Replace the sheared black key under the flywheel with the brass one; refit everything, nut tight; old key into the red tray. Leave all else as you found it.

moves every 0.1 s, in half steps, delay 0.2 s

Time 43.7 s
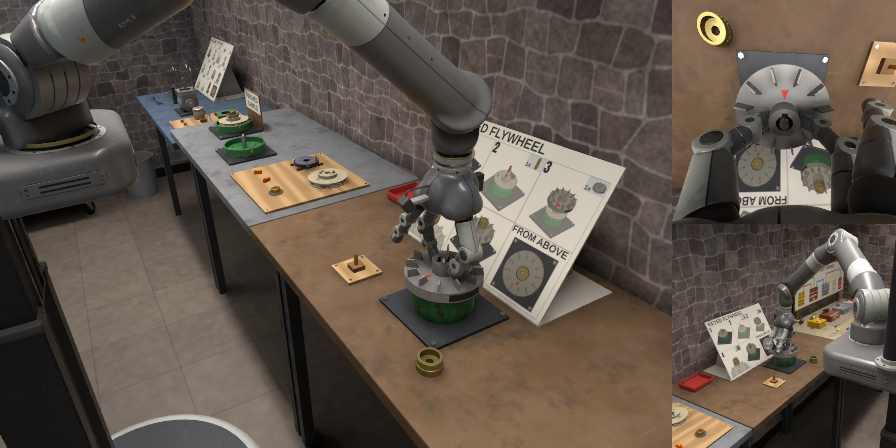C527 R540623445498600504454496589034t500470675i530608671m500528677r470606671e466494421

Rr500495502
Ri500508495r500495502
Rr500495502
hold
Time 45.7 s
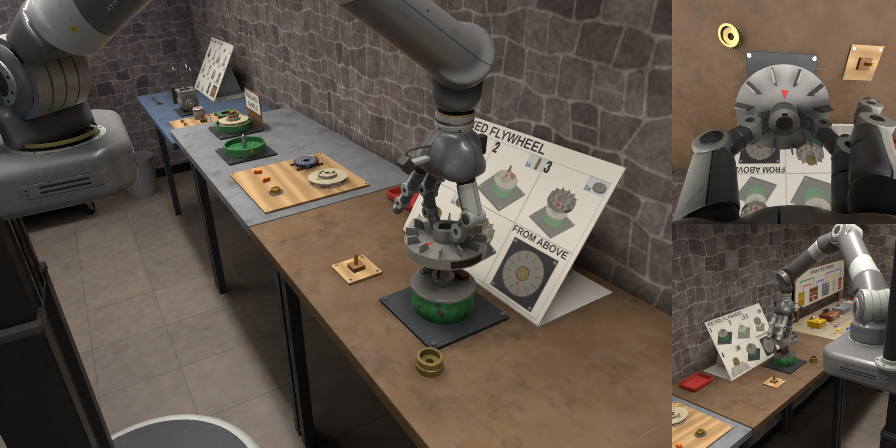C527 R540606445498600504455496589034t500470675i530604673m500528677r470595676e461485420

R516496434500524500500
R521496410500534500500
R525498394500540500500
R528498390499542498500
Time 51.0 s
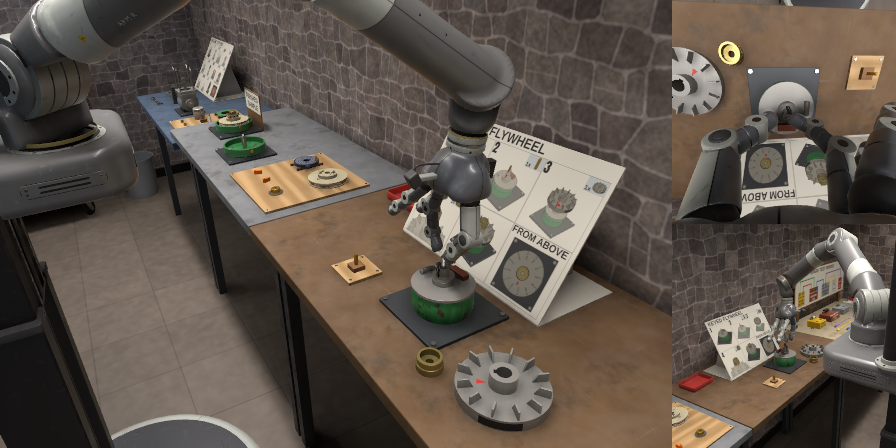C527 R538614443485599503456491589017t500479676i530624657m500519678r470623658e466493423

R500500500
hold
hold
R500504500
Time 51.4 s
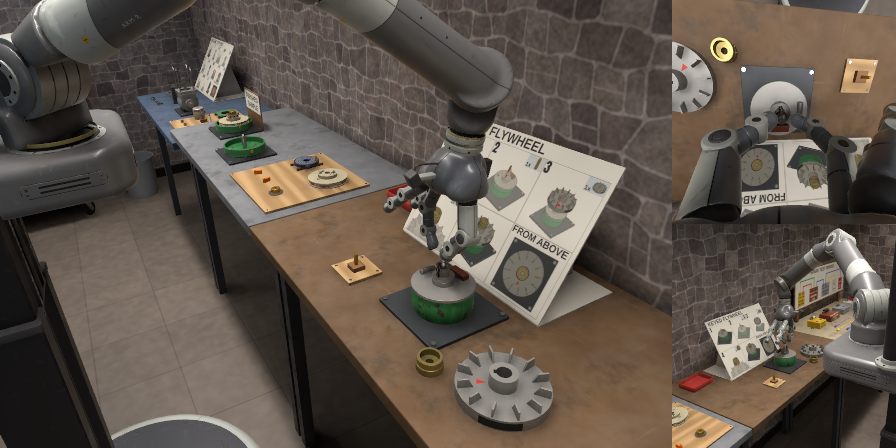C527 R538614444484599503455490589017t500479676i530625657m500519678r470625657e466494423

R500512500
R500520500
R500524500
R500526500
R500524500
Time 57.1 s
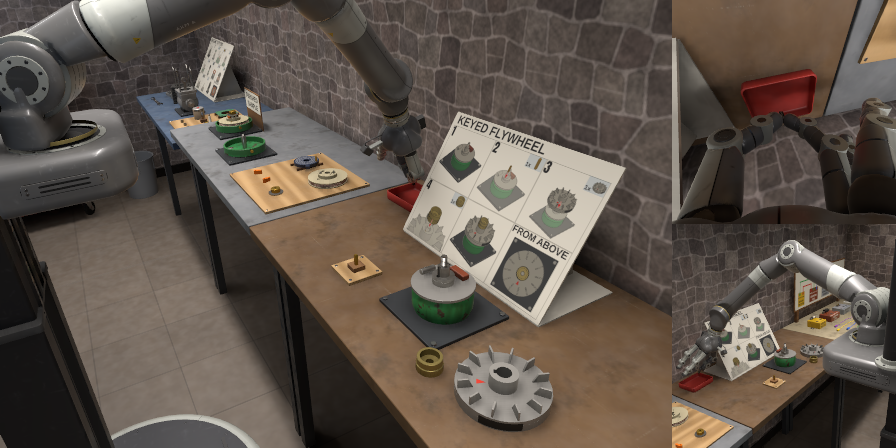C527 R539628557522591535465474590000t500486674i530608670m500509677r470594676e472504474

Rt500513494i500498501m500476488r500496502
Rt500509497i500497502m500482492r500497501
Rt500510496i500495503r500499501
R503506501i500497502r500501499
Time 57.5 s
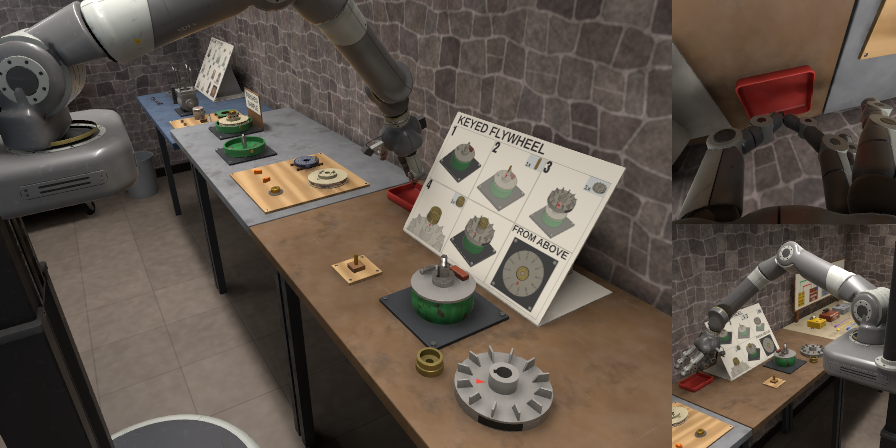C527 R539628557522591535464474590001t500485675i530606672m500509678r470591677e472504474

R505516504i500500499r500502499
R505530509i500501499r500502499
R508540509i500500499
R509540509i500496502
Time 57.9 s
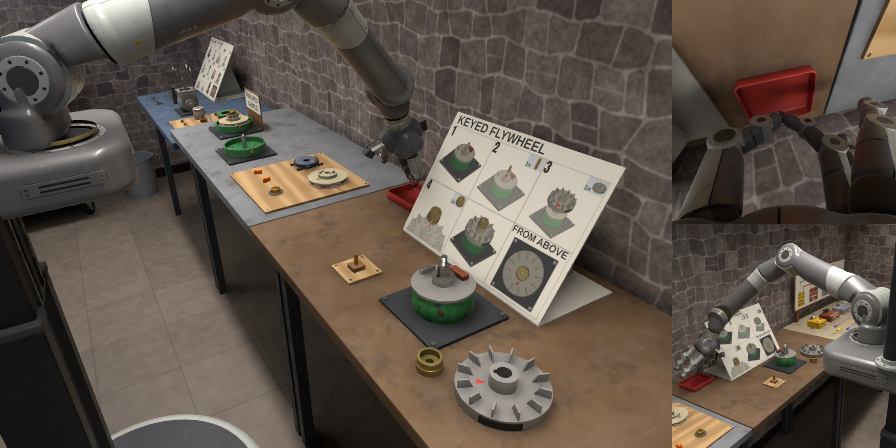C527 R540633558522591535464474590001t500485675i530604672m500509678r470593677e473508476

R507536508
R503524505i500494503
R501512502t500508497i500497501m500486494
R500504500t500503499i500501499m500495498
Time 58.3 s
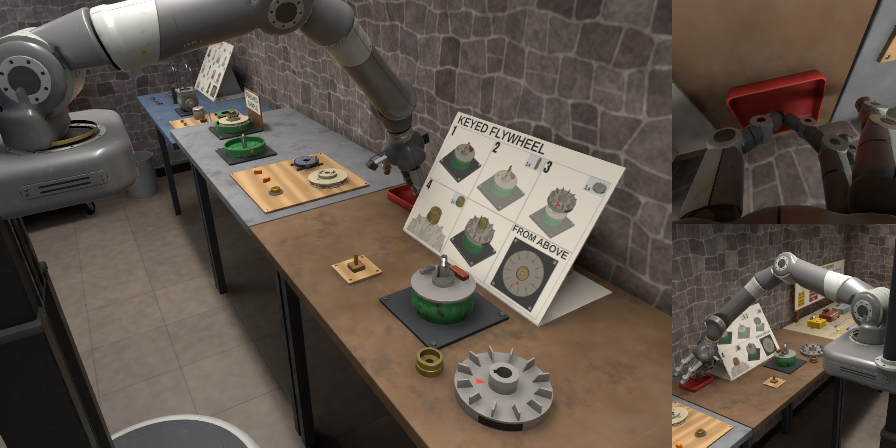C527 R541639560522591535464474590001t500485675i530599675m500509678r470594676e474515478

Rt500499500i500504498m500501500
Rt500498500m500502500
Rt500497500m500503500
Rt500496500m500503500
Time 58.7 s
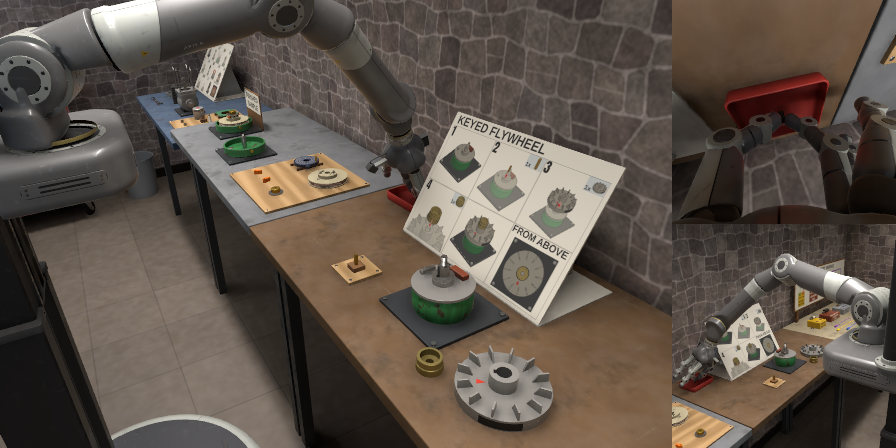C527 R541640560522591535464474590005t500483675i530601673m500512678r470594676e474515478

Rt500494500i500511493m500507500r500514493
Rt500497500i500516490r500517491
Ri500516489r500517490
Ri500513490r500516489
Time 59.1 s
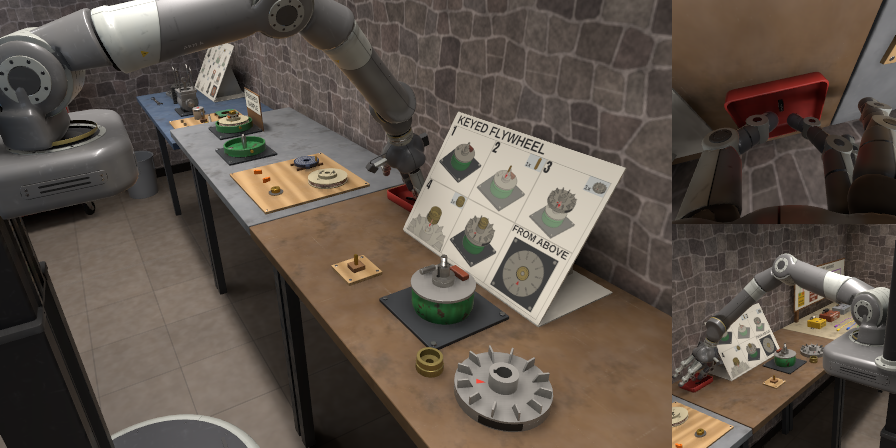C527 R541640560522591535464474590016t500479676i530613666m500518678r470607670e474515478

Ri500508493r500513491
Ri500506495r500510492
Rr500506495
hold
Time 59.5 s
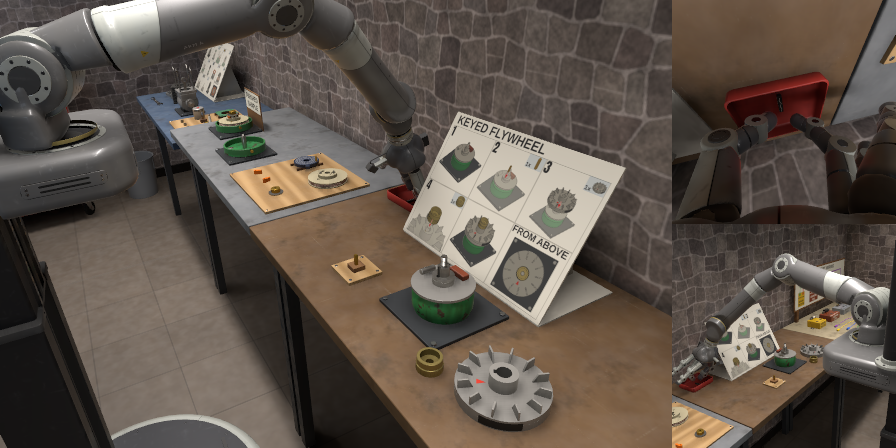C527 R541640560522591535464474590017t500479676i530623658m500519678r470623659e474515478

Rr500505496
R500498500
R499488498r500502498
R495474496
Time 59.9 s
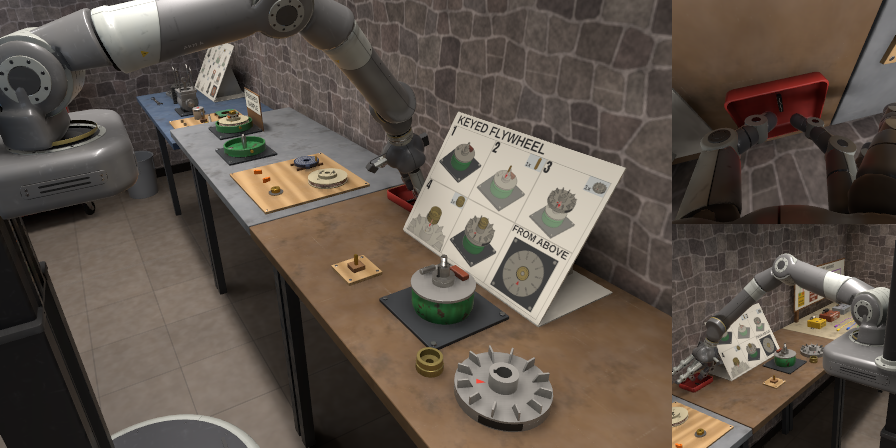C527 R541640560522591535464474590017t500479676i530625657m500519678r470625657e474515478

R488456491
R483444482498498501500
R476446461496498505500
R465462437491496509500
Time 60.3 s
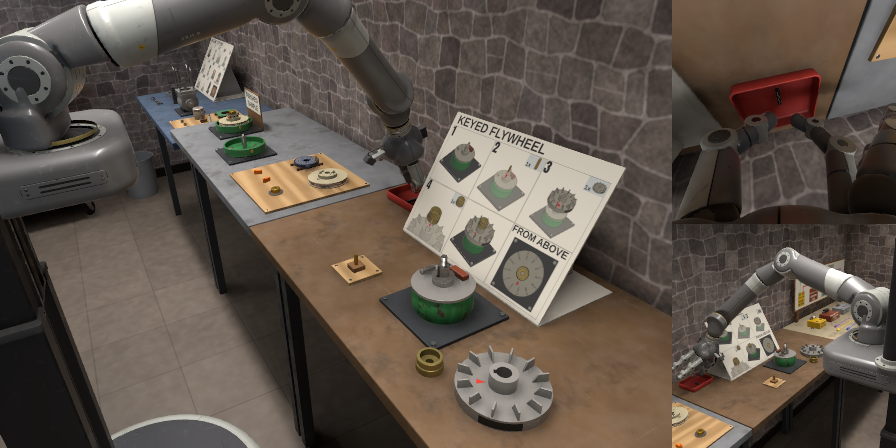C527 R538629557522591535464475590017t500479676i530625657m500519678r470625657e473506475

R458482413488494511500
R453496396485494515500
R449500389484494516500
R449502389484492516500
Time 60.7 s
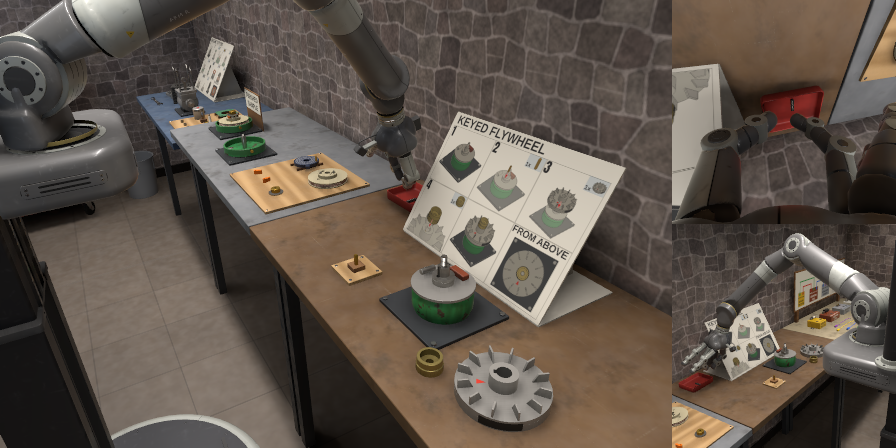C527 R528626537513595527462480590017t500479676i530625657m500519678r470625657e471495465

R449504389485492518500e493478438
R449504389485494518500e492480440
R448502387485494518500
R449502389485492518500
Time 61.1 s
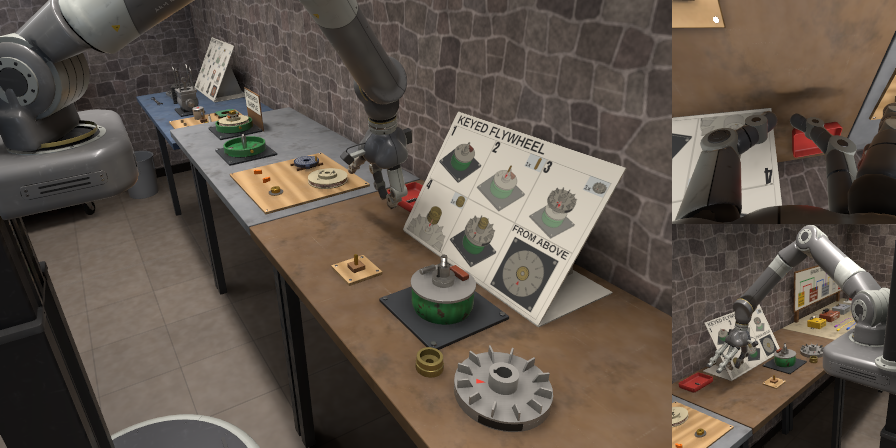C527 R518626515503598518460484590017t500479676i530625657m500519678r470625657e468488452

R449504389485492518500
R452506394486494517500
R459514411487494514500
R469520433490496510500
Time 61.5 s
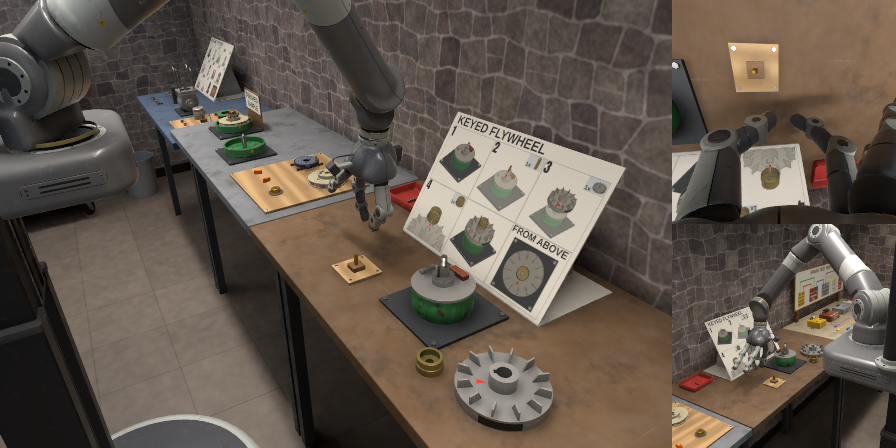C527 R506627488489599507456489589017t500479676i530625657m500519678r470625657e465484441

R481522462493498508500
R493518483
R499510494
R500504500
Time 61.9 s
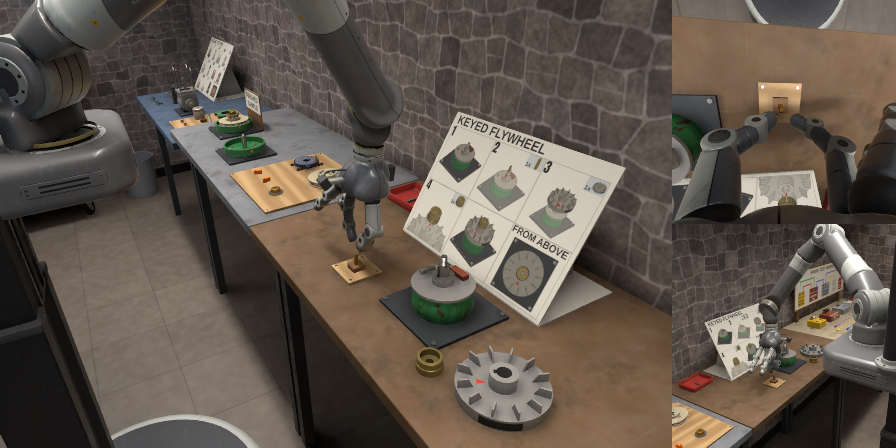C527 R502631481485599503455490589017t500479676i530625657m500519678r470625657e466485439

hold
hold
R499508498
R497518499
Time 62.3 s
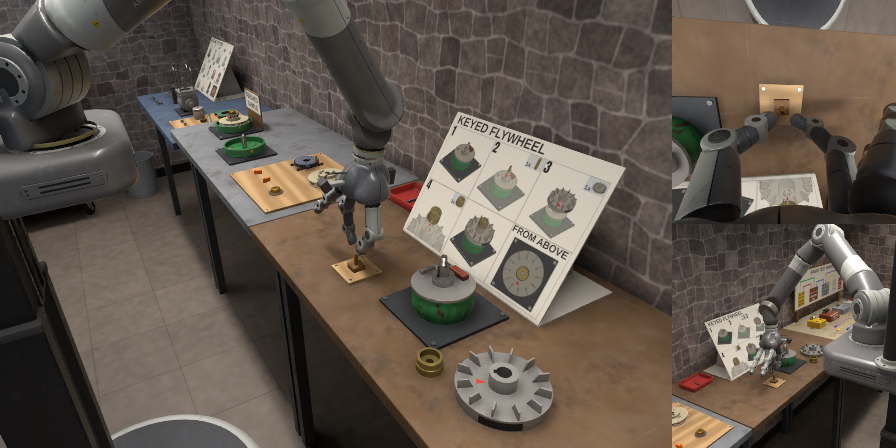C527 R502631481485599503455490589017t500479676i530625657m500519678r470625657e466486439

R497528502
R497530504
R498524501
R500516500t500504500m500495500
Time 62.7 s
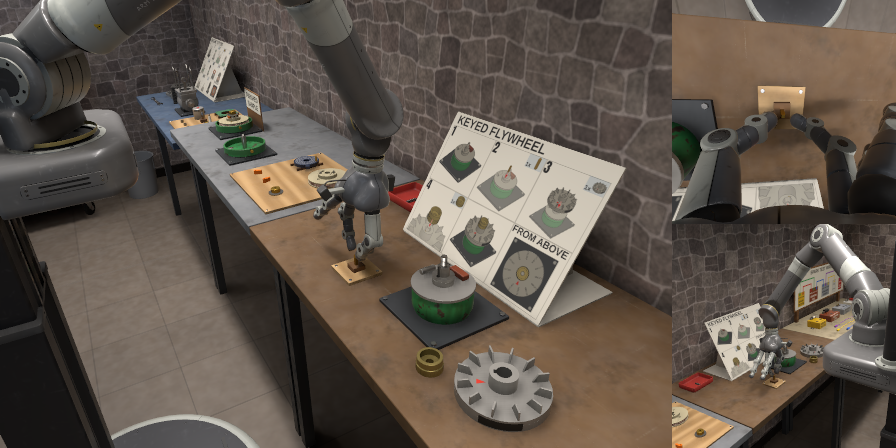C527 R502637481484599503455490589017t500479676i530625657m500519678r470625657e468489440

R500506500
Rt500504501m500494500
Rt500504500m500494499
Rt500505500m500494500
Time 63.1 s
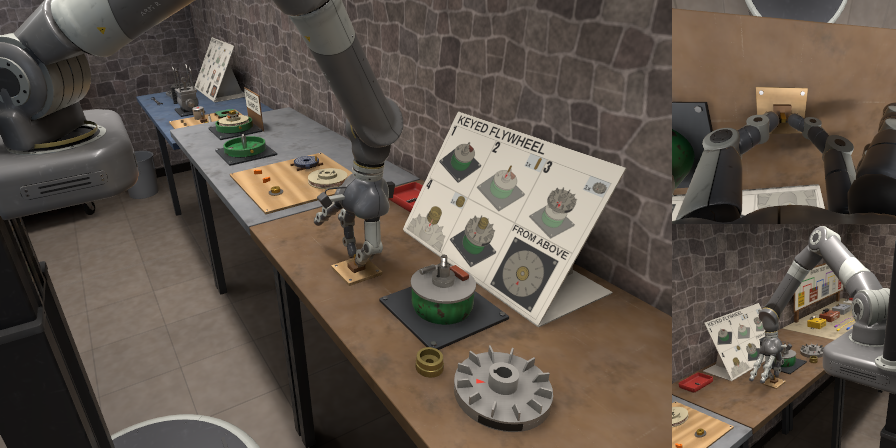C527 R502639481485599503455490589009t500482676i530625657m500514678r470625657e469491440

Rt500505500m500495500
Rt500504498m500493497r500499501
Rt500513493i500494505m500478488r500495505
Rt500522488i500493506m500465478r500493506
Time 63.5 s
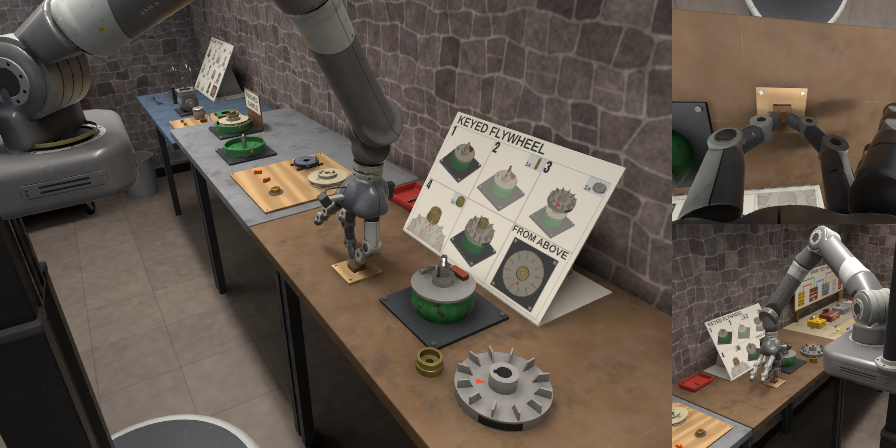C527 R502639481485599503455490589002t500485676i530625657m500510678r470624657e469491440

Rt500525486i500493506m500463476r500492506
Rt500525487i500492506r500491507
Ri500492506m500463477r500494504
Ri500492506r500497502
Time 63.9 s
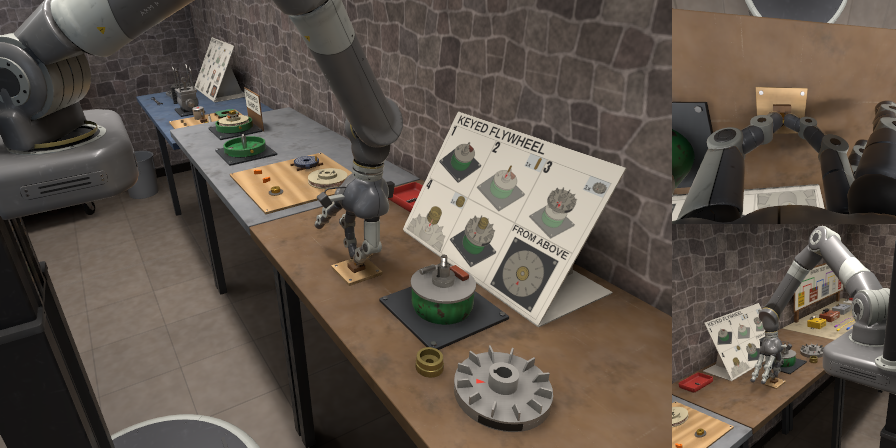C527 R502639481485599503455490589000t500486675i530617664m500509677r470612667e469491440

Ri500492505r500499500
Ri500492505
Ri500493504r500503498
Ri500493504
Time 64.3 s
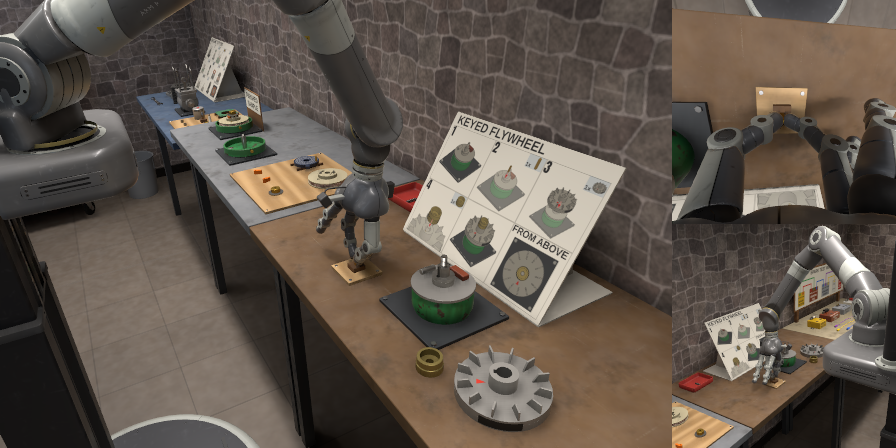C527 R502639481485599503455490589000t500486675i530606671m500509677r470604673e469491440

R500496500
R500486500
R500472500i500497501r500503498
R500446500
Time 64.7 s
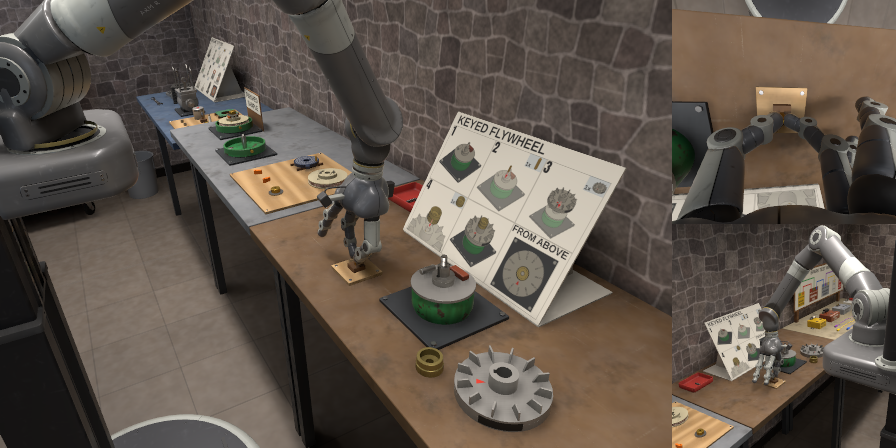C527 R502638481485599503455490589000t500486675i530600674m500509677r470605672e468490440

R499422498i500497501
R504406495i500497501
R511404487
R529422470
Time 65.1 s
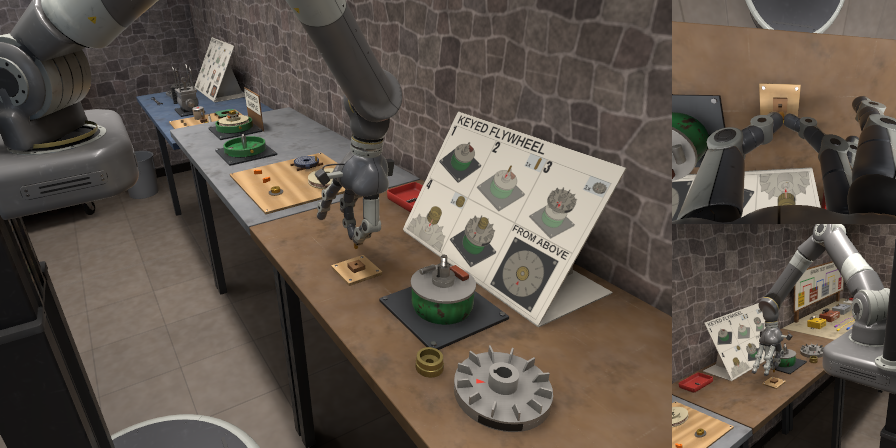C527 R502622481485599503455491589000t500486675i530596676m500509677r470605672e461479438

R548450450
R565476432
R576490419e514530460
R580496414
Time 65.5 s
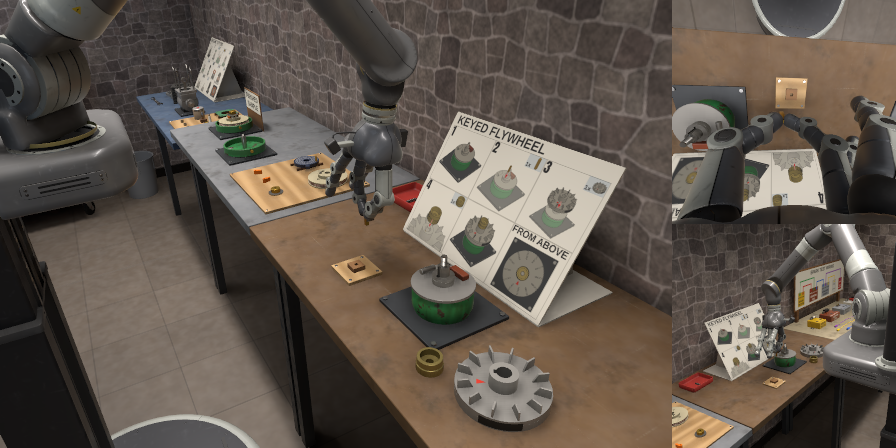C527 R511609471485599503455490589000t500486675i530595676m500509677r470605672e457475433

R580498414
R575498421
R568502430
R555512446
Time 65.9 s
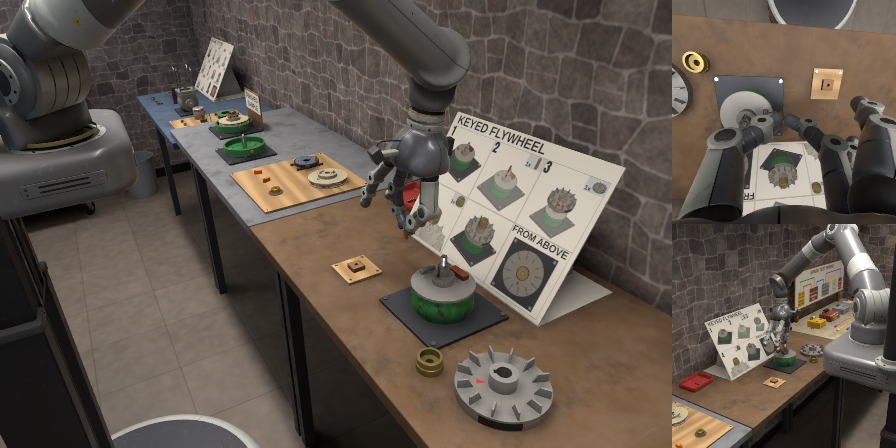C527 R530608450484599503455490589000t500486675i530595676m500509677r470605672e462484426

R539524467
R520528487
R509528500
R504520503
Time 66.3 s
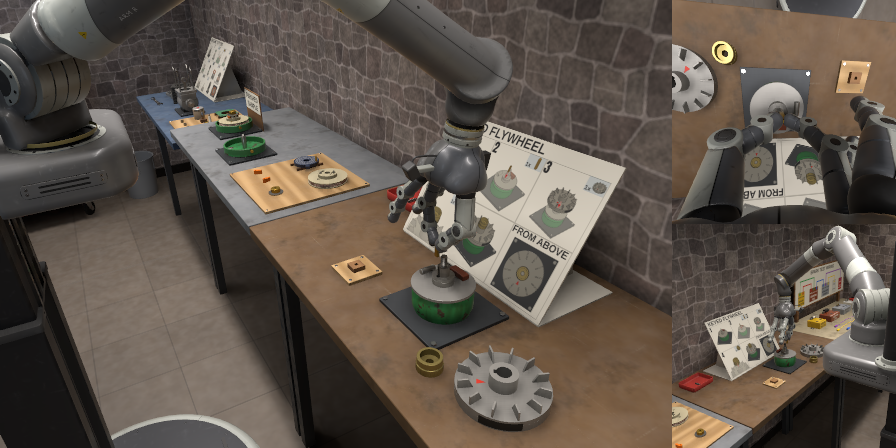C527 R538613444484599503455490589000t500486675i530595676m500509677r470605672e466492424

R501512502
hold
hold
hold
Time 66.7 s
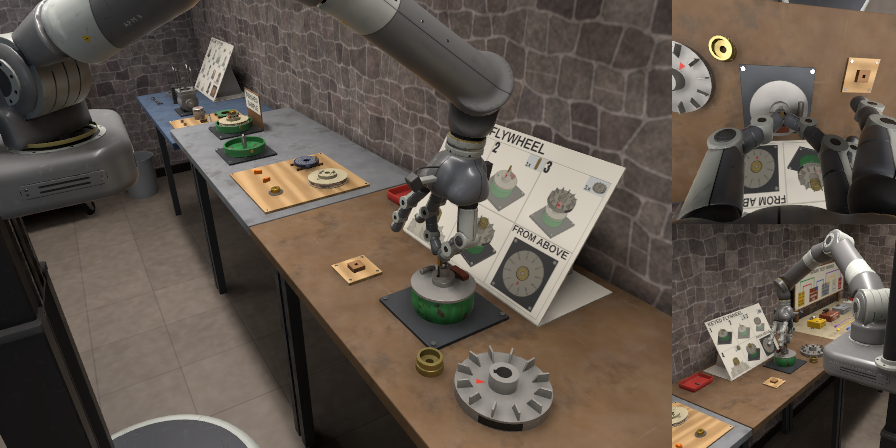C527 R538616444484599503455490589000t500486675i530595676m500509677r470605672e467494425

R499500498
R496502497
R497506499
R500506500
R500508500
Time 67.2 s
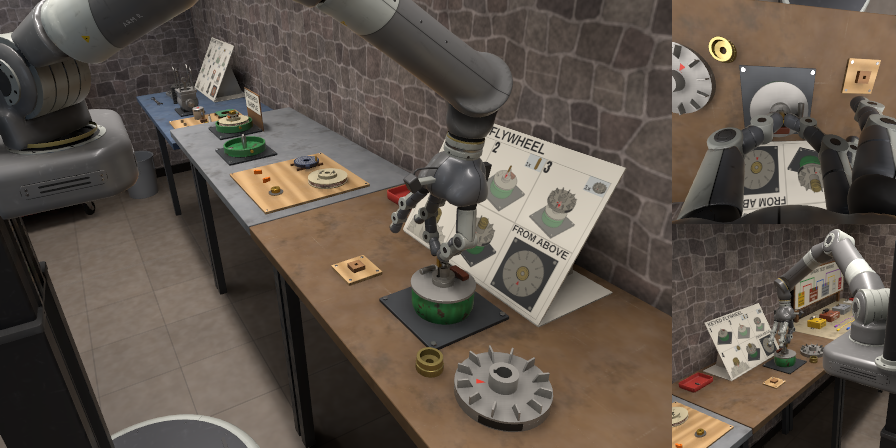C527 R537616444485599503455490589000t500486675i530595676m500509677r470605672e467494424

R500506500
R500504500
hold
Rt500524488m500462476
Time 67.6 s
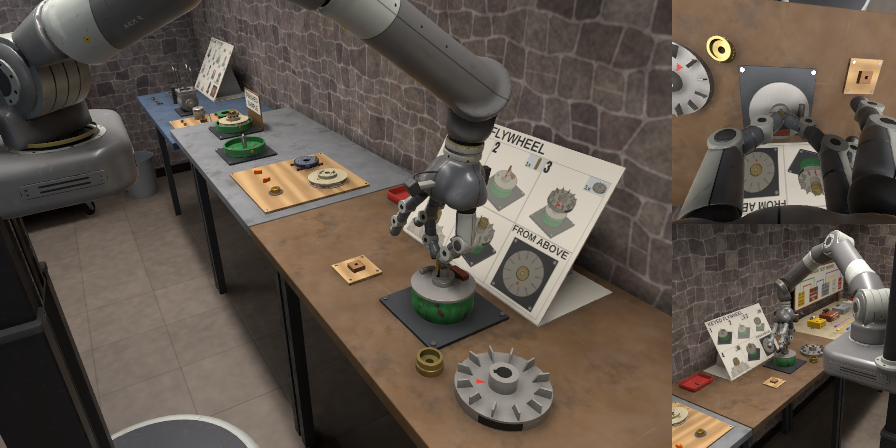C527 R538618444484599503455490589000t500486675i530595676m500509677r470605672e468495424

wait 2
R500506500
R500512500
R500516500
R499514498
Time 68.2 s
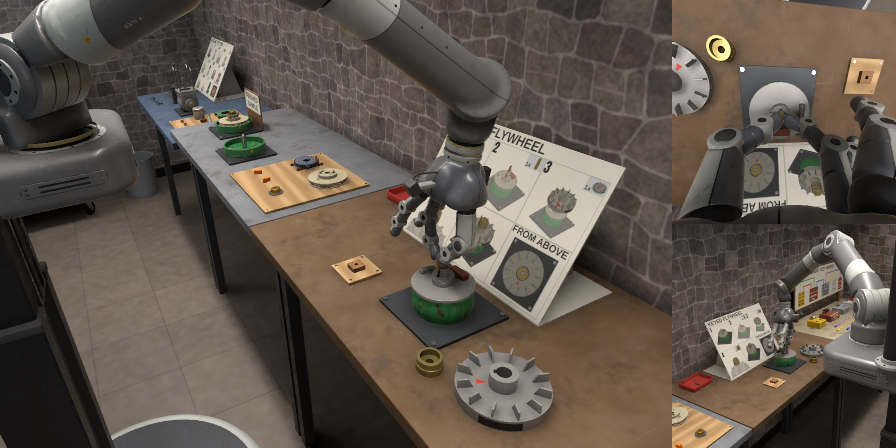C527 R538619444485599503455490589000t500486675i530595676m500509677r470605672e468496424

R499512498
R500508500
R500510500
hold
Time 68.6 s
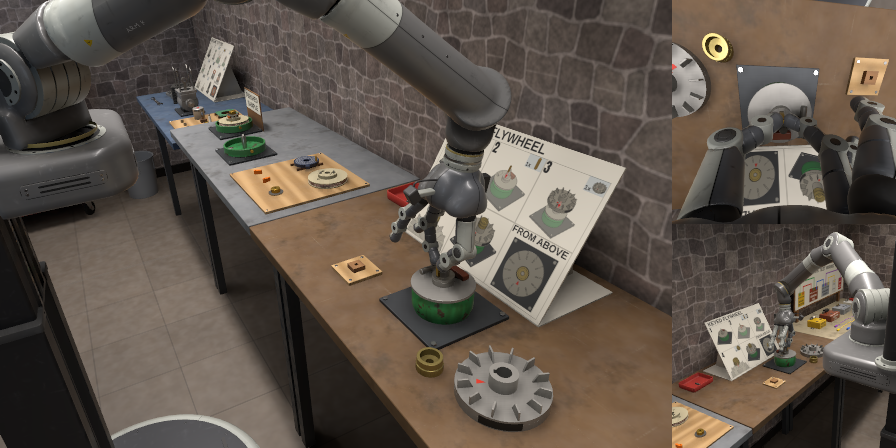C527 R538621444485599503455490589000t500486675i530595676m500509677r470605672e469497424

R500512500
hold
hold
R499504498502500499500
R501500497503500498500
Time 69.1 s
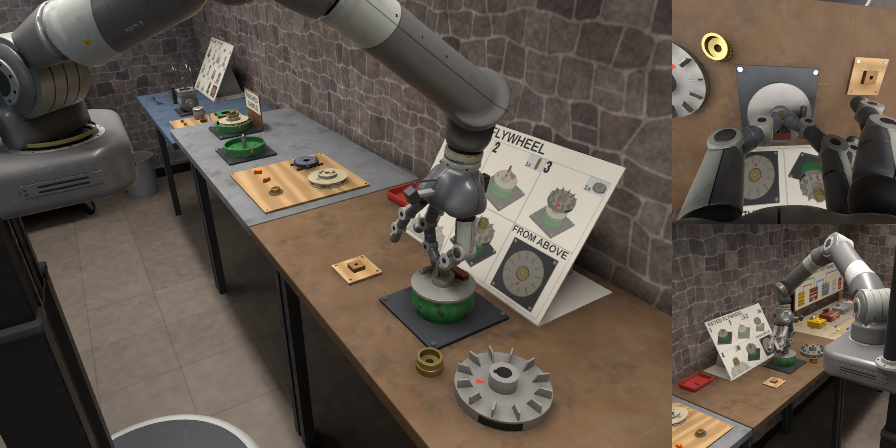C527 R537621444485599503455490589000t500486675i530595676m500509677r470605672e469497424

hold
hold
hold
hold
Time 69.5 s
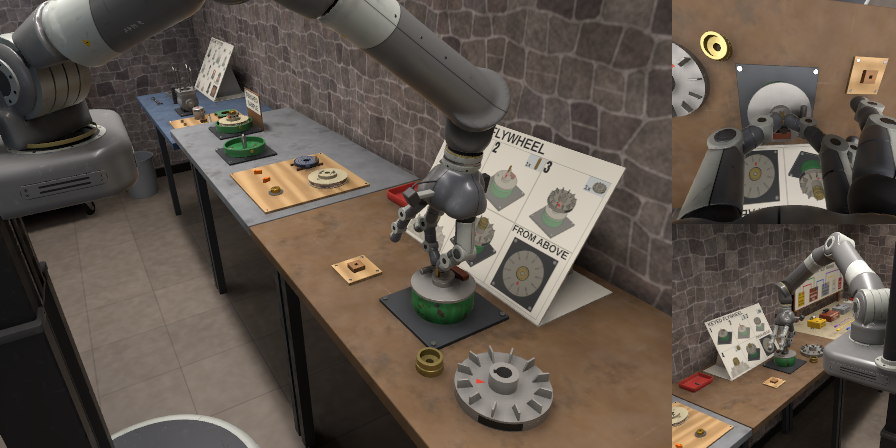C527 R538621444486599505455489589000t500486675i530595676m500509677r470605672e468497423

R500502500
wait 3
R500504500
R500506500
R500508500
R500510500
hold
hold
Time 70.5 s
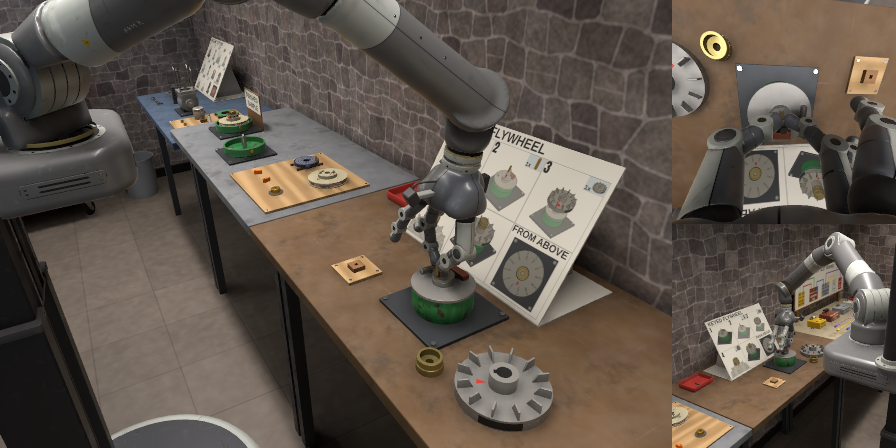C527 R538621444486599505455489589000t500486675i530595676m500509677r470605672e468497423

R500506500t500519491i500499501m500469482
R500502500t500515494m500474487
Rt500512495m500478489
R500504500t500511496m500481491
Rt500510496m500483492
R500506500t500509497m500485493
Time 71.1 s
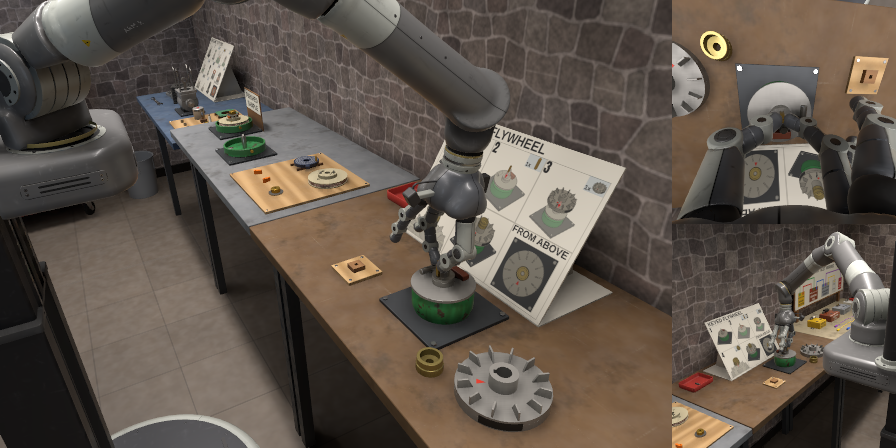C527 R538621444486599505455489589001t500485675i530594677m500509677r470605672e468497423

Rt500508497m500486494
Ri500500499m500487494
Rt500507497
Rm500488495
R500506500498500501500i500501500
R502502499497500506500
R503498501494500510500t500506498m500488495
R504498503495500507500
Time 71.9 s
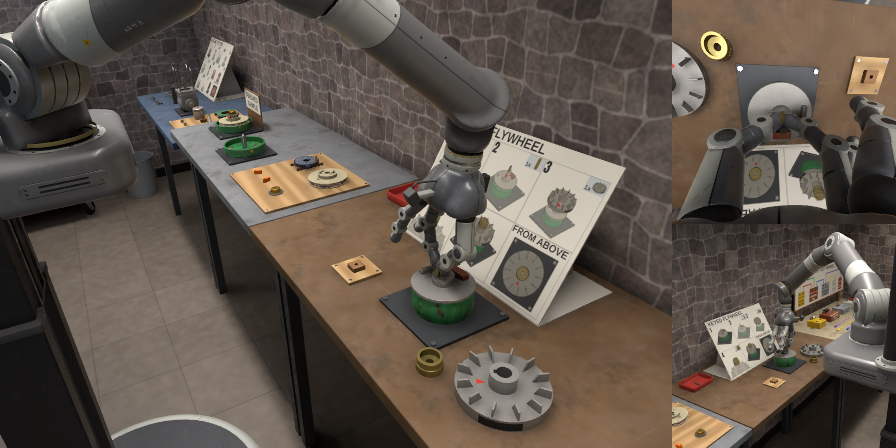C527 R538621444484599504455489589001t500485675i530595676m500510677r470605672e469498424

R503498501
hold
hold
R495500496507500487500
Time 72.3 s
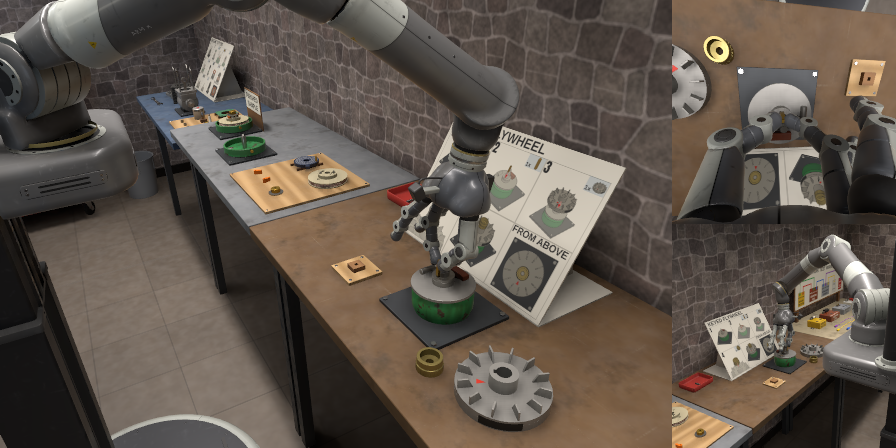C527 R538621444480598502456490589001t500485676i530595676m500510677r470605672e470499426

R492500493512500477500
R492500493509500483500
R498502497
R502504499
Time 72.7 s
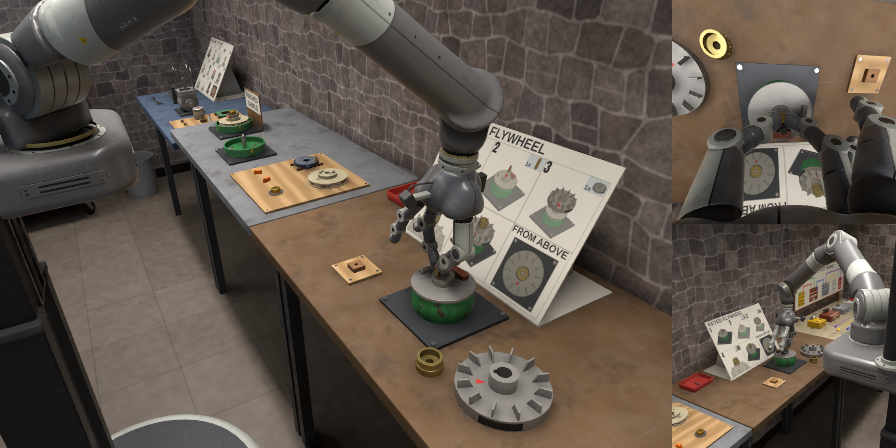C527 R537621443491599507454489588001t500485676i530595676m500510677r470605672e466494420

R499504498
R498504497
R499506498
hold
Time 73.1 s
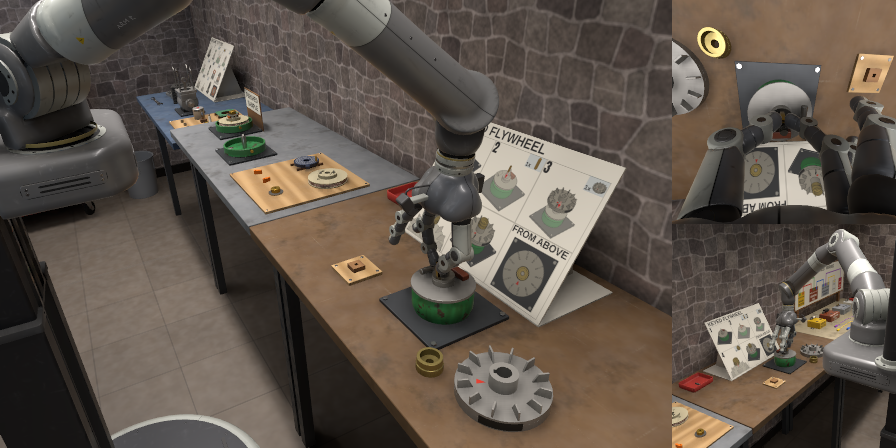C527 R537622443491599508454489588001t500485675i530595676m500510677r470605672e466494420

hold
hold
R504502500497500506500
R505502502493500513500
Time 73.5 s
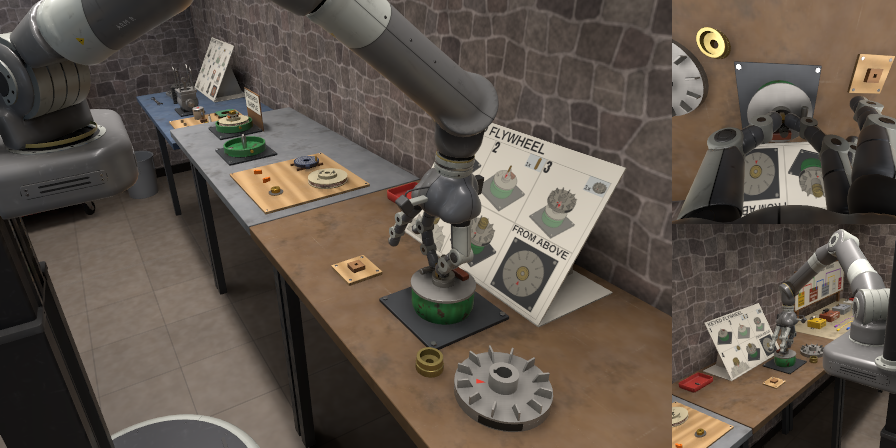C527 R537622443491599507454489588001t500485675i530595676m500510677r470605672e466495420

R505502502
Rt500504498m500491496
Rt500501500m500497499r500501500
R503500501t500499500m500501500
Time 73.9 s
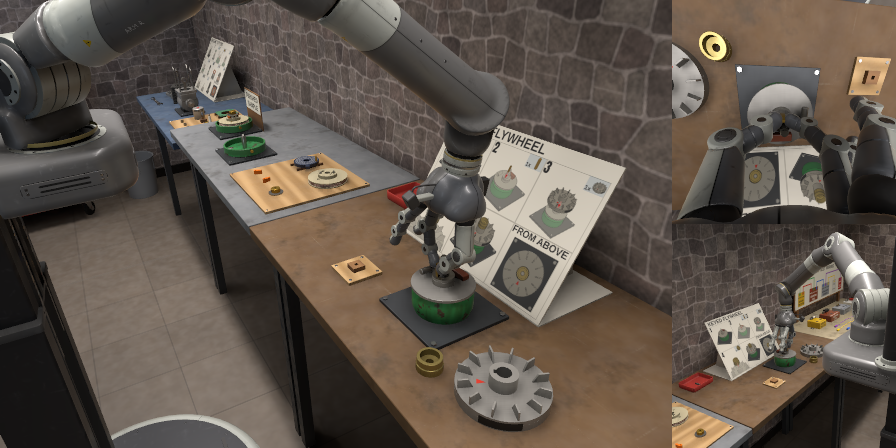C527 R537622443486599505455489589002t500486675i530595676m500511678r470605672e468497423

Rt500497500m500501500
Rt500496500m500502500r500500501
Rt500495500m500503499
Rt500494500i500515492m500507499r500509494
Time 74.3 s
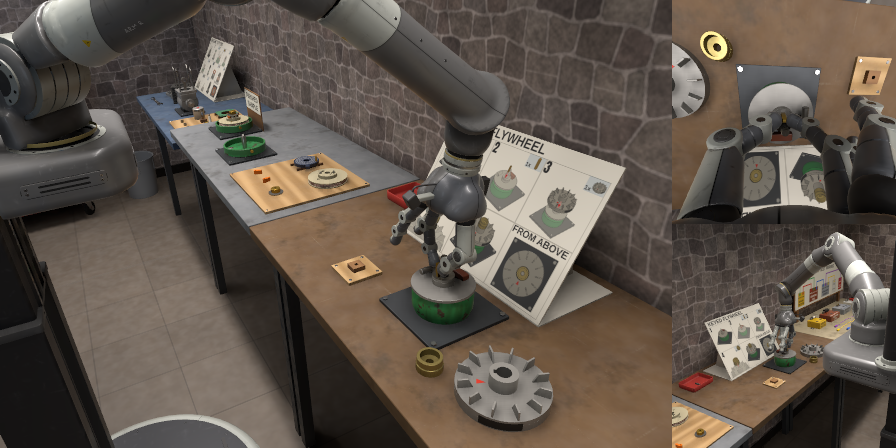C527 R538622443486599505455489589008t500483675i530595676m500514678r470606672e468497423

Rt500496500i500519489m500507500r500513491
Ri500523485m500504500r500511492
Ri500516489m500501501
Ri500511492r500505496
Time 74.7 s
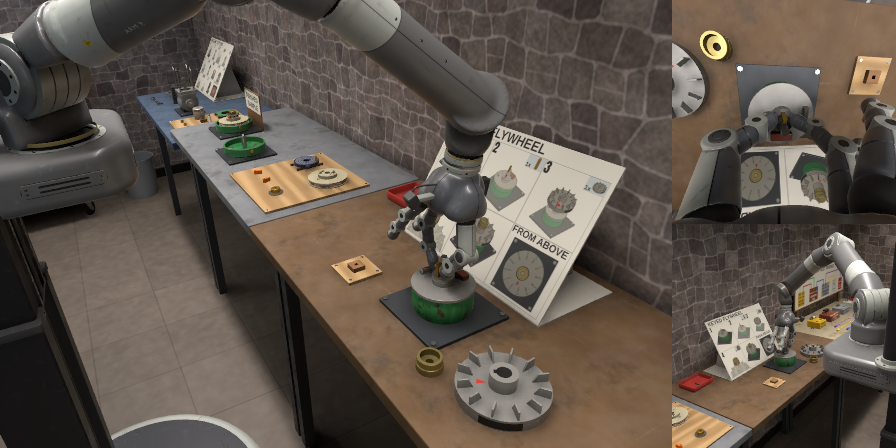C527 R538622443486599505455489589018t500479675i530612666m500520678r470615666e468497423

Ri500506495r500505496
Rr500505496
Rr500505496
Ri500503497r500505495
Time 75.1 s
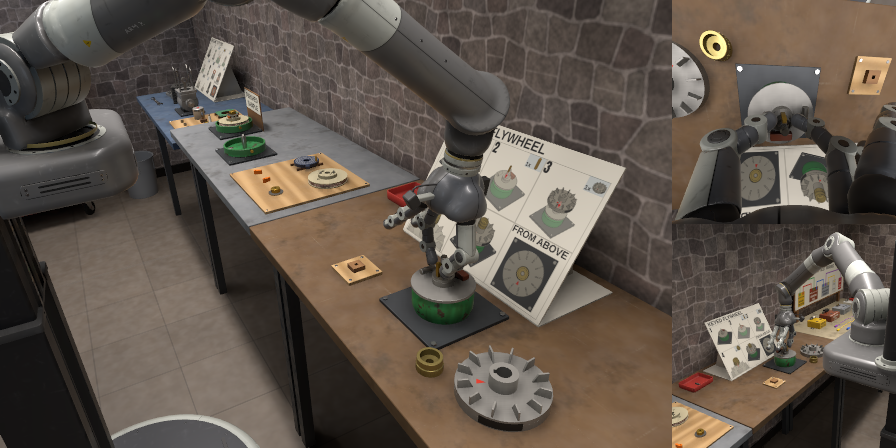C527 R538622443486599505455489589018t500478676i530623659m500520678r470619662e468497423

R500498500t500495501m500504500
R499484498t500487501m500513500r500504496
R500470496500502500500t500484500m500516500r500503497e492486493
R505458481499508498500t500487500r500503497e487480489
R512454459496516497500e485478485
